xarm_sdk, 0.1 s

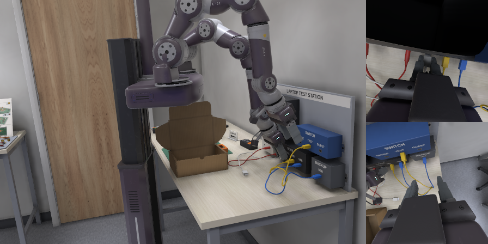R 457 -184 212, 44 16 -88, 34 -94 -1, 51. L 467 68 57, 42 15 -89, 34 -94 0, 20. Base. Camera 219 -1294 540, -12 97 -22, 99 11 -7
right.set_servo_cartesian([457.1, -183.7, 211.7, -179.7, -27.9, 19.6])
right.set_gripper_position(459)
left.set_servo_cartesian([466.8, 68.0, 56.9, -180.0, -26.6, 20.0])
left.set_gripper_position(179)
base.move(0.0, 0.0, 0.0)

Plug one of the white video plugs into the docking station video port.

right.set_servo_cartesian([458.0, -183.4, 211.4, -179.7, -27.9, 19.6])
left.set_servo_cartesian([473.0, 69.1, 57.1, -180.1, -27.4, 20.2])
left.set_gripper_position(0)
